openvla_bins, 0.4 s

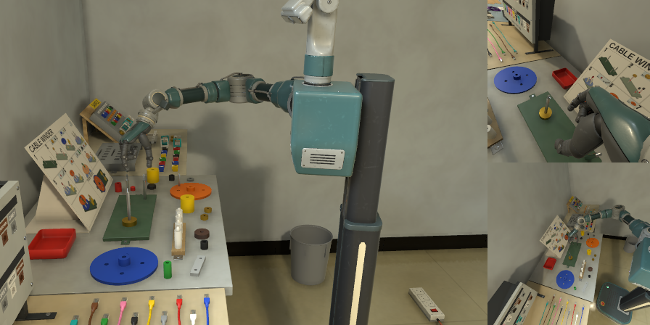R -329 10 1393, 17 98 5, -80 16 -58, 37, tips 14 11 124, 15 82 125, 6 43 74, -10 40 66, -21 40 59. Base. Camera 1456, 3 -95 -32

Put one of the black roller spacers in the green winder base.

140 119 199 128 168 142 98 128 128 128 128 128 128 128 128 128 128 128 128 128 128 128 128 128 128
